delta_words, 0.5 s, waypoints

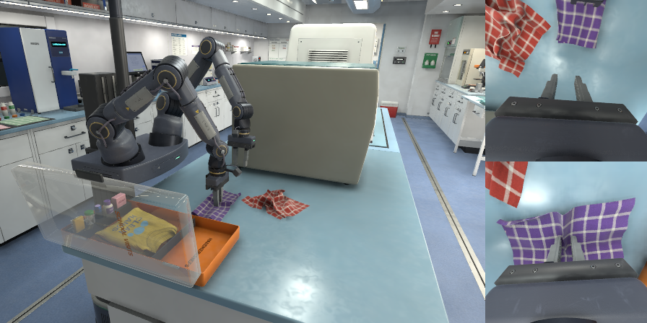R -89 566 1076, 0 100 0, -39 0 -92, 18. L -2 458 1235, -3 100 -6, -92 0 38, 34. Base. Camera 579, 1 34 94, 100 -2 0

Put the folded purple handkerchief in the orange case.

R down 3 tipaway 0 close 5 L right 0
